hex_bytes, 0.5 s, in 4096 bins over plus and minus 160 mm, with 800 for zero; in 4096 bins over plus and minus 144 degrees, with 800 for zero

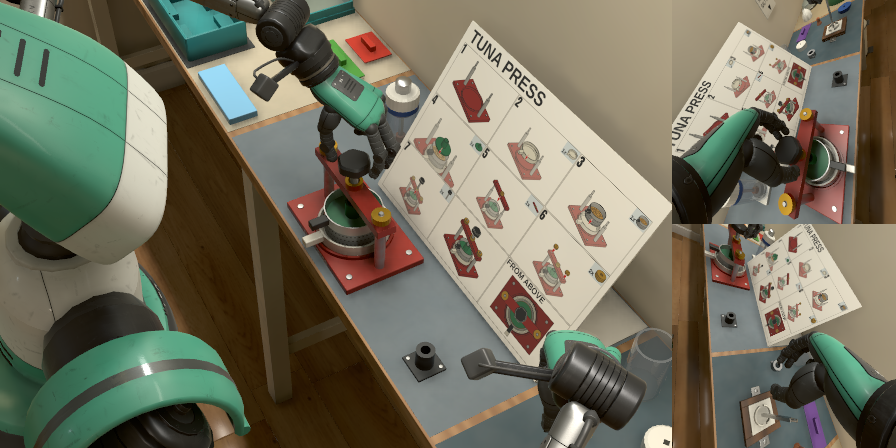R 225 871 533, 0 100 -1, 22 1 98, 34, tips 15 22 124, 23 71 126, 6 71 125, -10 40 66, -21 39 60. L 16 886 933, 0 100 0, -92 0 39, 51, tips 15 -14 125, 24 -80 126, 7 -79 125, -10 -40 66, -21 -40 59. Base. Camera 1041, -1 74 68, 100 1 0

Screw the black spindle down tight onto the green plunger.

800800800800800800A6080080080080080080080080080080080080080080080080680480C7FA802557775800800800800800800800800800800800800800800800800800800
